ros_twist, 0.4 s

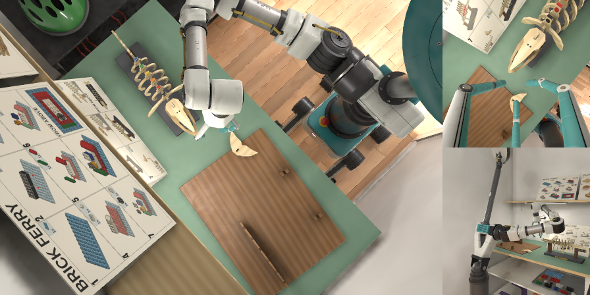R 506 -284 173, 17 -4 -98, -98 -8 -17, 53, tips 0 -33 200, 29 17 200, -29 17 199. Base. Camera 624 -103 1468, -8 -9 -99, -73 68 0

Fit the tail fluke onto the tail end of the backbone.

twist: {linear: {x: -0.035, y: 0.113, z: -0.055}, angular: {x: 0.16, y: 0.04, z: -1.01}}
gripper: {position: 0.054}
thumb: {thumb_x: 0.000, thumb_y: 0.000, thumb_z: 0.000}
index: {index_x: 0.000, index_y: 0.000, index_z: 0.000}
middle: {middle_x: 0.000, middle_y: 0.000, middle_z: 0.000}
cmd_vel: {linear: {x: 0.000, y: 0.000}, angular: {z: 0.000}}
